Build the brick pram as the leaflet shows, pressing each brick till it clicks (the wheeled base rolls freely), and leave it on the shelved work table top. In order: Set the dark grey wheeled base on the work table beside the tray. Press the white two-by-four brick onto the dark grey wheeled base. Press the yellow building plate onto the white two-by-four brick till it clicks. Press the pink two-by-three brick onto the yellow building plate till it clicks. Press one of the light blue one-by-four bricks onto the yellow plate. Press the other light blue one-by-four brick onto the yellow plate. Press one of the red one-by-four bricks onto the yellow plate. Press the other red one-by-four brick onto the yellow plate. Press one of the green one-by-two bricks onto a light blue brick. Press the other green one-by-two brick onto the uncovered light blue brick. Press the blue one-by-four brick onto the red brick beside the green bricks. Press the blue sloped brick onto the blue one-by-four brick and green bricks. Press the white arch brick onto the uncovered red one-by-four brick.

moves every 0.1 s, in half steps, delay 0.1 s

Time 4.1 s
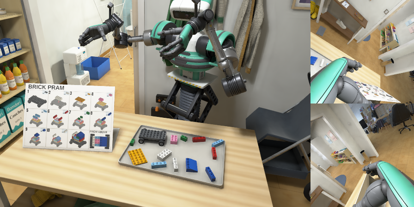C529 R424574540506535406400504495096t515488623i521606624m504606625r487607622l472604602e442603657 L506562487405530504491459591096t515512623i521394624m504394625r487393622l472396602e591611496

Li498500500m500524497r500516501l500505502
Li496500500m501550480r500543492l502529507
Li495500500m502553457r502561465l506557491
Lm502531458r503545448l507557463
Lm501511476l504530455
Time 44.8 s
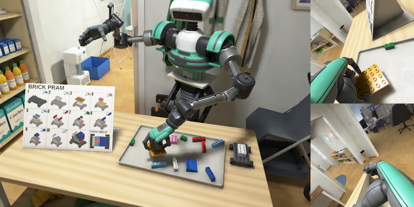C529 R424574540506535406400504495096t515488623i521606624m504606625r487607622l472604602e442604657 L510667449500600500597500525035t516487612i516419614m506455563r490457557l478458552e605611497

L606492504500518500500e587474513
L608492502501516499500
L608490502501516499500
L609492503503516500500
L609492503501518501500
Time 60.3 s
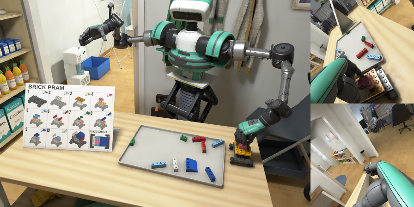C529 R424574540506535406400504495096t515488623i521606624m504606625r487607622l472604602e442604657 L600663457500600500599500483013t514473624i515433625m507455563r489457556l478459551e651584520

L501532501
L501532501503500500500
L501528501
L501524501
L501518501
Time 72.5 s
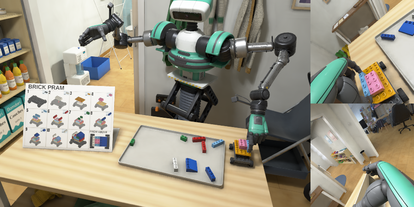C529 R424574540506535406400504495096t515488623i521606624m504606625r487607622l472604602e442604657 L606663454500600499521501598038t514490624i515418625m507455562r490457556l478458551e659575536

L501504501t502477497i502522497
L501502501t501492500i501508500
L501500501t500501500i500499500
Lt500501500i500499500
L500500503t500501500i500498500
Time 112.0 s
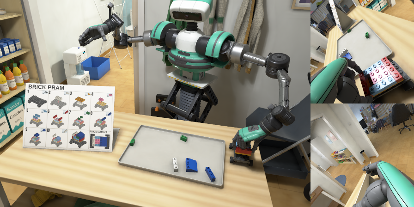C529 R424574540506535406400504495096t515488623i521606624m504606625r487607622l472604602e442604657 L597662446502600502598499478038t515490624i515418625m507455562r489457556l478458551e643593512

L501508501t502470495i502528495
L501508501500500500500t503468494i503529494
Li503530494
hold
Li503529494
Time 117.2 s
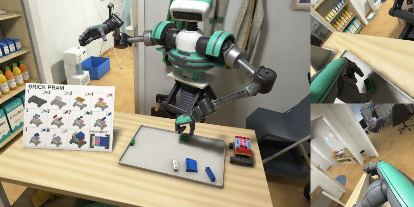C529 R424574540506535406400504495096t515488623i521606624m504606625r487607622l472604602e442604657 L539673483500600500578500437026t515482625i515425625m506456574r490460566l479461559e627608503

L500520500
hold
hold
hold
L500500500
hold
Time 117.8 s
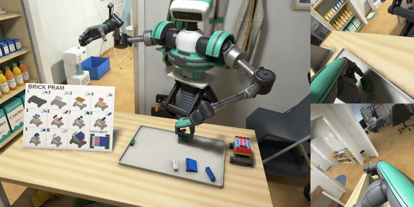C529 R424574540506535406400504495096t515488623i521606624m504606625r487607622l472604602e442604657 L539676483500600500578500437027t515482625i515424625m506456574r490460566l479461559e626609503

Lt500493500i500506500
Lt500487500i500511500
Lt500497500i500504500
Lt501490498i502509498m500500499r500500499l500500499
Lt502478493i503521493m500500497r500500497l500500497
Lt504467487i505531487l501500497
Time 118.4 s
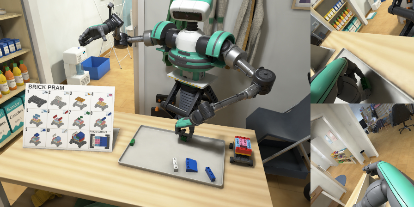C529 R424574540506535406400504495096t515488623i521606624m504606625r487607622l472604602e442604657 L539676483500600500578500437014t515473624i515432625m506456573r490460565l478461558e626609503

L500494500t503468487i505531487m500500497r500500497
L500486500t503468487i506531487m500500497r500500497l501499498
L504474498499496501500m500500497l501499498
L508460497500492500500m500500497r500500497l500500498
L519458490500484500500i506532487m500500497l500500498
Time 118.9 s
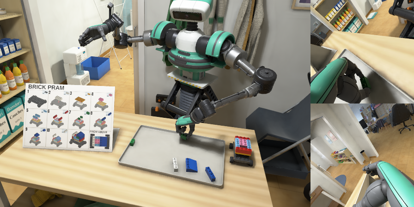C529 R424574540506535406400504495096t515488623i521606624m504606625r487607622l472604602e442604657 L539671483500600500579500439013t516472624i515432625m507456568r490460560l479460554e628607503

L532466485500474500500m500500497r500499497l500500498
L541478481500464500500
L545482479501462501500m500499497r500499498l500499498
L545484479501462501500
L545484479500462500500
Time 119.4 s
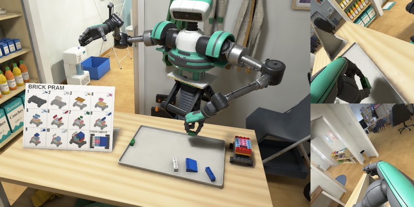C529 R424574540506535406400504495096t515488623i521606624m504606625r487607622l472604602e442604657 L548665479500600500592500462013t516472624i515432625m507455563r490459557l479459552e637599508

L544484478501460499500r499499499l500499499
L544486478501460499500
L544486478500462500500
L545484479500462500500r500498499
L545484479500462500500
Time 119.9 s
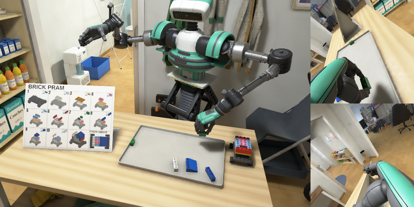C529 R424574540506535406400504495096t515488623i521606624m504606625r487607622l472604602e442604657 L561661472500600500600500499013t516472624i515432625m507455563r490458556l478458551e648586517

L544484478500462500500e525470533
L543484479500462500500e522470533
L544484478500462500500
L545486479500462500500
L544484478500462500500
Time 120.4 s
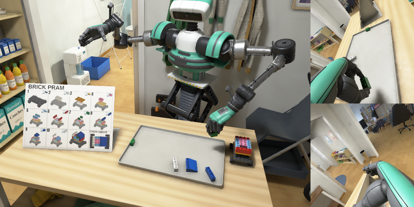C529 R424574540506535406400504495096t515488623i521606624m504606625r487607622l472604602e442604657 L573657467500600500594500533013t516472624i515432625m507455563r490457555l478458550e653577525

L544484480500462500500
L544484480500462500500
L544484478501460499500
L544484478501460499500
L544484478500462500500
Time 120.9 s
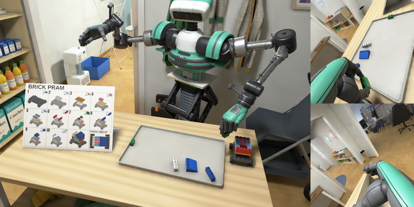C529 R424574540506535406400504495096t515488623i521606624m504606625r487607622l472604602e442604657 L584652461500600500577500564013t516472624i515432625m507455563r490457555l478458550e654567531

L545484479500462500500
L545484479500460500500
L544486478500460500500t502469488
L544484478500462500500
L544484478501462499500
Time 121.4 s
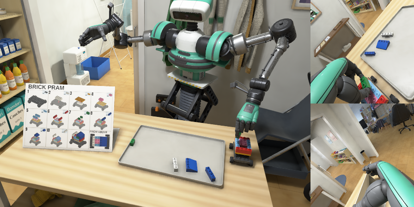C529 R424574540506535406400504495096t515488623i521606624m504606625r487607622l472604602e442604657 L595649456499600500553500585013t515472624i515432625m507455563r490457555l478458550e651559534

L544488478500462500500
L543496479500462500500
L536510484500468500500
L521530489500482500500
L508538497500492500500
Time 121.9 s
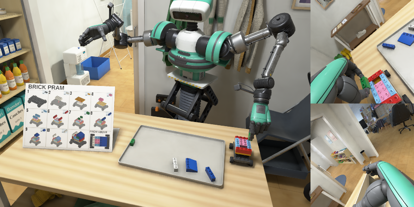C529 R424574540506535406400504495096t515488623i521606624m504606625r487607622l472604602e442604657 L605650451500600500525500597013t515472624i515432625m507455563r490457555l478458550e648554534

L503532500
L500518500
hold
hold
hold
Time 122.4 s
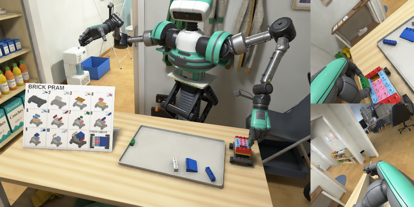C529 R424574540506535406400504495096t515488623i521606624m504606625r487607622l472604602e442604657 L605654451500600500524500597013t515472624i515432625m507455563r490457555l478458550e649557532

hold
L499500501500500497500
L497502500498500496500
L497504500
L499506501
L500508500
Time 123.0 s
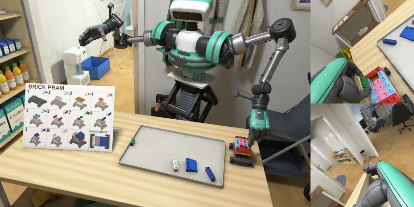C529 R424574540506535406400504495096t515488623i521606624m504606625r487607622l472604602e442604657 L605655451501600499524501597013t515472624i515432625m507455563r490457555l478458550e650558532

L500508500
hold
hold
hold
L500506500
L500512500
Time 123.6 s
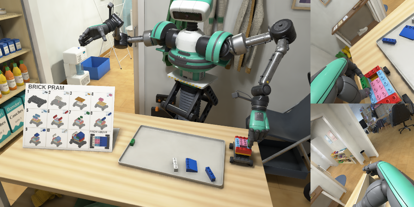C529 R424574540506535406400504495096t515488623i521606624m504606625r487607622l472604602e442604657 L605656451501600499524501597013t515472624i515432625m507455563r490457555l478458550e650559531

L500518500
L500522503
hold
Lt505469487
L503518500
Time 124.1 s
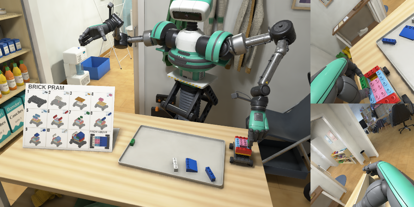C529 R424574540506535406400504495096t515488623i521606624m504606625r487607622l472604602e442604657 L605657451501600498524502597013t514472624i515432625m507455563r490457555l478458550e650560531

L503514500
L501512501
hold
hold
L501506501
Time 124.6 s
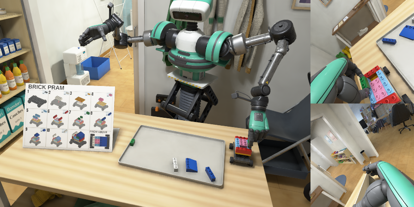C529 R424574540506535406400504495096t515488623i521606624m504606625r487607622l472604602e442604657 L605657451501600498524502597013t514472624i515432625m507455563r490457555l478458550e650560531

L501498501
L500490500
L500484500
L500486500
hold
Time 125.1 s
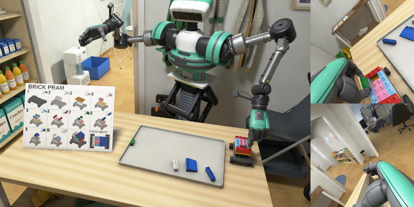C529 R424574539506535406400504495096t515488623i521606624m504606625r487607622l472604602e442604657 L605655451501600499523501597013t515472624i515432625m507455563r490457555l478458550e650558532

hold
hold
L503504500499502501500t503468487i506531487
L503506500
L503506500500502503500
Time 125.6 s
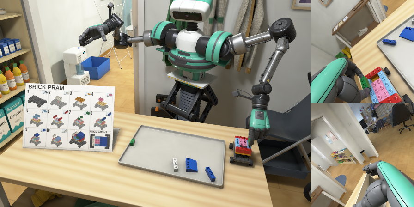C529 R424574540506535406400504495096t515488623i521606624m504606625r487607622l472604602e442604657 L605655451501600499524501597013t515472624i515432625m507455563r490457555l478458550e649557532

L503508500
L501508499
L500508500
L500504500
hold
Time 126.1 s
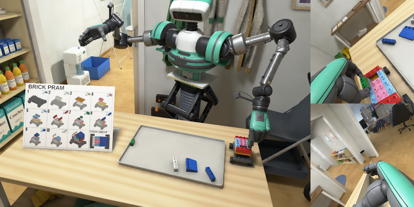C529 R424574540506535406400504495096t515488623i521606624m504606625r487607622l472604602e442604657 L605657451500600499525501597013t515472624i515432625m507455563r490457555l478458550e650559531

hold
hold
Lt502468487
L500502500
L500508500
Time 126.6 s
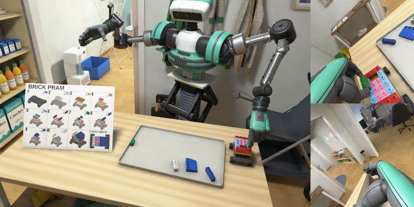C529 R424574540506535406400504495096t515488623i521606624m504606625r487607622l472604602e442604657 L605657451500600499525501597013t515472624i515432625m507455563r490457555l478458550e650559531

L500514500
L501520501
L501520499500500500500
L501518501
hold
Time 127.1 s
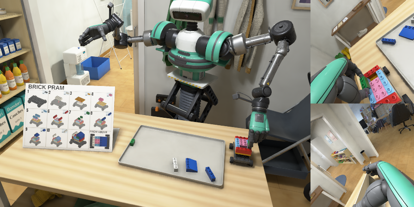C529 R424574540506535406400504495096t515488623i521606624m504606625r487607622l472604602e442604657 L605658451500600498525502597013t514472624i515432625m507455563r490457555l478458550e650560531

L501514501
L503510500
hold
hold
hold
